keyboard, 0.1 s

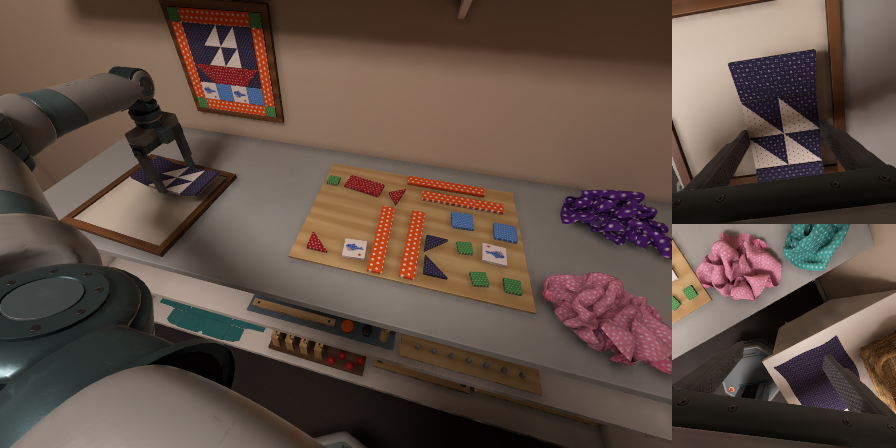R 526 313 46, 0 100 0, 60 0 -80, 128. L -464 530 690, 0 100 0, 34 0 94, 111. Base. Head 34 47. Camera 587, 0 73 69, 100 0 0

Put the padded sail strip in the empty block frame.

L> a5 f2 w2 x8
